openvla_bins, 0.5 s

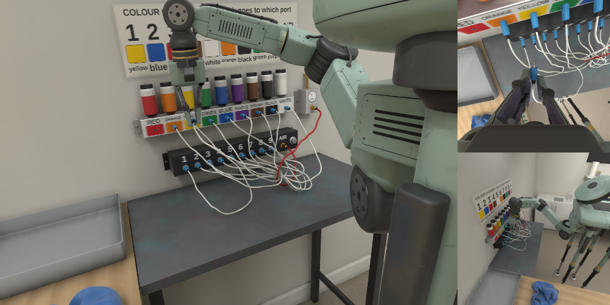R -95 -94 719, 6 88 46, 98 -14 14, 12. Base. Camera 416, -8 -94 -33

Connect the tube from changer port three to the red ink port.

56 146 144 124 91 115 0 128 128 128
